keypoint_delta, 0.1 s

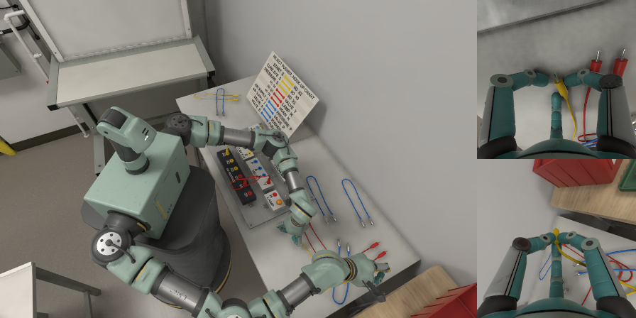R 445 854 174, 86 50 8, -50 87 -4, 5, tips 0 -10 146, 9 5 146, -9 5 146. L 224 1057 361, 0 100 0, 72 0 70, 28, tips 0 22 132, 19 -11 132, -19 -11 132. Base. Camera 1044, 0 82 57, 100 0 0

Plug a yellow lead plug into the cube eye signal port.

R500500500497504500502496500t500502499i497499499m503498499 L500503500503500504497500498t500500500i500500500m500499501 B500500500
